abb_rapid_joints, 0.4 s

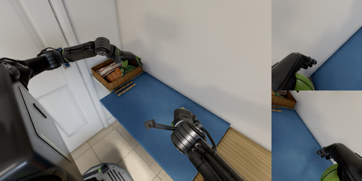R joints 95 59 -115 126 39 -42 62, 448 -154 169, 12 7 -99, 86 50 14, 96, tips 15 -12 123, 21 105 124, 4 106 125, -13 107 121, -28 104 102. L joints 50 52 -49 112 42 -69 39, 537 224 203, 14 -2 -99, -97 18 -14, 96, tips 15 12 123, 21 -104 125, 3 -107 126, -12 -107 121, -28 -104 102. Torso joints 477. Base. Camera 162 -265 669, 44 54 -72, 75 -66 -4
T_ROB_R: MoveAbsJ [95.0,59.1,-114.6,126.1,38.8,-41.7,61.6], vmax, fine, tool0;
T_ROB_R: g_MoveTo 96.0;
T_ROB_R: Set_thumb [15.2,-11.8,123.0];
T_ROB_R: Set_index [21.1,105.4,124.3];
T_ROB_R: Set_middle [3.7,105.8,125.2];
T_ROB_R: Set_ring [-12.6,106.8,121.5];
T_ROB_R: Set_little [-28.2,104.2,102.3];
T_ROB_L: MoveAbsJ [49.9,52.3,-48.7,112.1,42.4,-69.4,39.5], vmax, fine, tool0;
T_ROB_L: g_MoveTo 96.0;
T_ROB_L: Set_thumb [14.9,12.2,123.0];
T_ROB_L: Set_index [21.0,-104.2,124.7];
T_ROB_L: Set_middle [3.5,-106.6,125.7];
T_ROB_L: Set_ring [-12.3,-107.1,121.4];
T_ROB_L: Set_little [-27.9,-103.9,102.5];
Set_torso [476.9];
Set_base [0.0,0.0,0.0];

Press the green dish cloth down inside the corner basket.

T_ROB_R: MoveAbsJ [96.6,59.7,-113.9,127.9,40.6,-43.8,61.7], vmax, fine, tool0;
T_ROB_R: Set_thumb [15.2,-12.1,122.9];
T_ROB_R: Set_index [21.0,105.5,124.3];
T_ROB_R: Set_middle [3.8,106.4,124.9];
T_ROB_R: Set_ring [-12.5,107.0,121.4];
T_ROB_R: Set_little [-28.2,104.5,102.3];
T_ROB_L: MoveAbsJ [48.8,49.4,-50.2,120.0,38.4,-74.9,45.0], vmax, fine, tool0;
T_ROB_L: Set_thumb [15.0,12.1,123.1];
T_ROB_L: Set_index [21.1,-105.2,124.2];
T_ROB_L: Set_ring [-12.2,-107.2,121.1];
T_ROB_L: Set_little [-27.9,-104.5,103.0];
